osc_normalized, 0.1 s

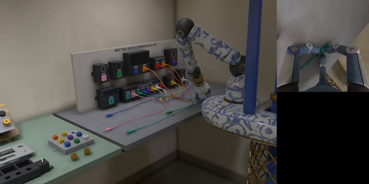R 359 -174 8, 0 -58 -82, -86 -41 29, 19, tips 0 -17 132, 15 9 132, -15 9 133. Base. Camera -556 1262 526, 71 -65 -26, -69 -73 -5

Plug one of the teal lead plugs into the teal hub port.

[-0.003, 0.000, -0.007, 0.000, 0.000, 0.000, 0.86, 0.000, 0.000, 0.000, 0.000, 0.000, 0.000, 0.000, 0.000, 0.000, 0.000, 0.000, 0.000]
